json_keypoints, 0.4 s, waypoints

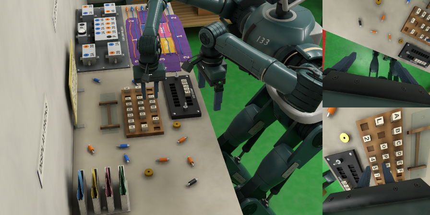R 474 -75 81, 0 0 -100, 98 -18 0, 32. L 360 188 239, 0 0 -100, 0 -100 0, 110. Base. Camera 830 1209 1083, -23 -75 -62, -95 31 -2
{"right": {"points": [474.1, -74.6, 200.6, 448.1, -70.5, 80.7, 499.0, -79.7, 80.5]}, "left": {"points": [360.4, 187.5, 359.2, 360.5, 122.6, 239.2, 360.4, 252.6, 239.2]}, "base": [0.0, 0.0, 0.000]}

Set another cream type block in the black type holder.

{"right": {"points": [509.2, -68.2, 164.0, 483.9, -63.9, 44.0, 534.8, -73.1, 44.1]}, "left": {"points": [360.4, 187.6, 359.2, 360.4, 122.6, 239.2, 360.3, 252.6, 239.2]}, "base": [-0.2, -0.1, 0.000]}
